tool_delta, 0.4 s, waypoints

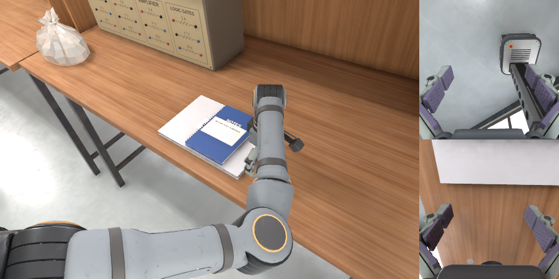R 49 687 570, -8 99 7, 66 0 75, 106. L -833 495 449, 0 100 0, 100 0 7, 106. Camera 722, -10 71 69, 99 14 0

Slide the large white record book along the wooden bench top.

R521505532 L500500500500500500500
